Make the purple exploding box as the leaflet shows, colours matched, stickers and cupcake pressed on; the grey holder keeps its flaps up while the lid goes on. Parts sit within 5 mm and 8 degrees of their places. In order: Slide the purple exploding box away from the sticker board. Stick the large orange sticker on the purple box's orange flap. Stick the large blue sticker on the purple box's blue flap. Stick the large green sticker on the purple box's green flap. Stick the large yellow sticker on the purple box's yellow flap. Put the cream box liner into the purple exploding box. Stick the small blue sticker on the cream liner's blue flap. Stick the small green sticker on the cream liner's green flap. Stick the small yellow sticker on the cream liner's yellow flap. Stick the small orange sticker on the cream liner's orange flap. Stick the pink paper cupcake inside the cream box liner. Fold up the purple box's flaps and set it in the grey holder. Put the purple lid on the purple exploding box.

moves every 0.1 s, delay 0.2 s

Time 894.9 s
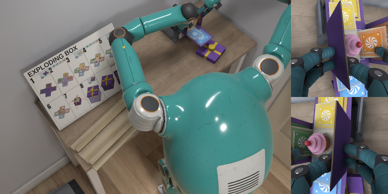C559 R561776532449586503562534571004t500493645i512514646m488514645e647709484 L544778516505586551579465550002t500505644i512485646m488487646e475731452

R500500500 L500500500
Rm500487495
R497500502497500498500t500518490i500486494m500482492 L498499503497500497500t500483490i500513495m500518492
R493497508492501493500t500522488i500483493m500480491 L493496508492501493500t500480488i500515494m500521491
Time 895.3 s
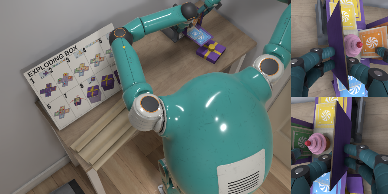C559 R561775533449586503562534571004t500492645i512514646m488514645e647709484 L544778516505586551579466550002t500505644i512485646m488487646e475731452

R489496514487502489500m500479491 L489494513488502489500t500479487i500516493m500521490
R486497515486502488500t500522487 L488496515486502488500
R486503515486501489500 L488501514486501488500
R487511515486500489500 L490509514486501489500
